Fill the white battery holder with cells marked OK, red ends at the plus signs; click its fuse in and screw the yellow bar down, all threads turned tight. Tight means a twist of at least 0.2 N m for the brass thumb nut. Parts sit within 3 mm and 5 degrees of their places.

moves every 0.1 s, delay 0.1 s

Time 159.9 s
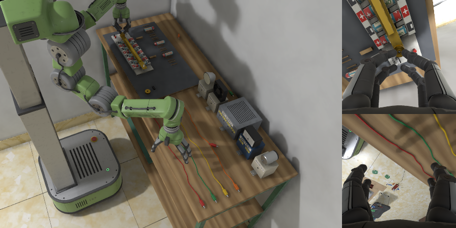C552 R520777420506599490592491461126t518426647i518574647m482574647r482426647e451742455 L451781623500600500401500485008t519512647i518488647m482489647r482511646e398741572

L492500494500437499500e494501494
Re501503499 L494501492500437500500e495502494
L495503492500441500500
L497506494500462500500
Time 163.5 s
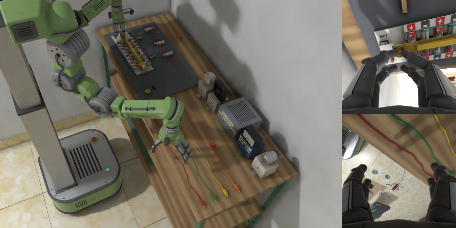C552 R520777420506599490592491461126t518426647i518574647m482574647r482426647e451743455 L448782618501600502527502404006t518512647i518489647m482489647r482511646e392734566

L499505500
L499499500498497502500i500491504
L500499497498477501500t500499499
L502500495499454500500t500502501
L504501493499441500500t500503501i500495501
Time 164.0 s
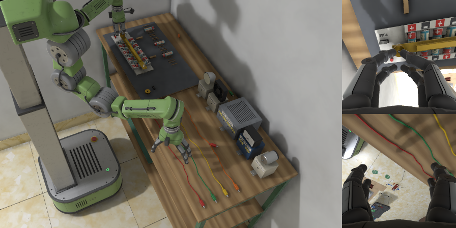C552 R521777420506599490592491461126t518426647i518574647m482574647r482426647e451743455 L448781617500600501539501408007t519509646i518486649m482489647r482511646e392733566

L505501493499438500500i500496500
L506501496499438500500i500498499
L508500499500438500500i500505497
L509500500500438500500i500506497
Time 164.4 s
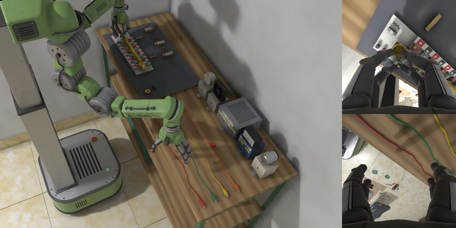C552 R520777420506599490592491461126t518426647i518574647m482574647r482426647e451743455 L451781615500600500595500469013t519511647i518482649m482489647r482511646e394738567

L508500502500438500500i500505498e509506506
L507499504500438500500e508501506
L506500505500438500500e507499506
L505500507500437500500e507500507
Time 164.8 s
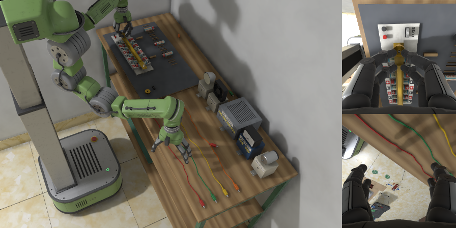C552 R521777420506599490592491461126t518426647i518574647m482574647r482426647e451743455 L454781615500600500585500553008t519511647i518488647m482489647r482511646e397741569

L503500509500437500500e506500507
L501499510500438500500e505500506
Re501499500 L499499509500438500500e503502506
Re500498500 L497500509500438500500e502503505
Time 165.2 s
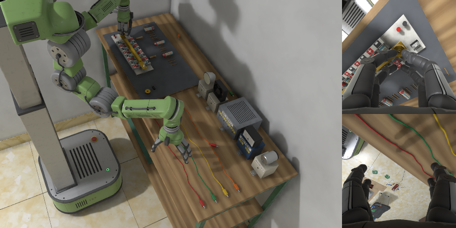C552 R520777420506599490592491461126t518426647i518574647m482574647r482426647e451743455 L456781618500600500512501599007t519511647i518488647m482489647r482511646e400740571

L496500508500438499500e500500504
L494500507500438499500e499500502
Re500499500 L491500506500437500500e498503501
L490500504500437500500e497502500
